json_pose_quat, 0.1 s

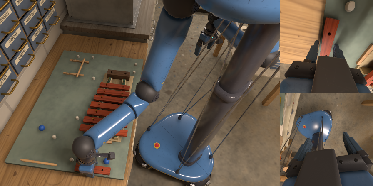R 195 -223 127, 0 0 -100, -7 -100 0, 94. L 18 645 32, 0 0 -100, 71 -70 0, 45. Base. Camera -307 695 930, 46 -41 -79, -62 -79 4
{"right": {"position": [0.195, -0.223, 0.127], "rotation": [0.001, 0.999, -0.036, 0.001], "gripper": 0.094}, "left": {"position": [0.018, 0.645, 0.032], "rotation": [0.002, -0.923, -0.385, 0.001], "gripper": 0.045}, "base": [0.000, 0.000, 0.000]}

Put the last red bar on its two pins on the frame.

{"left": {"gripper": 0.005}}
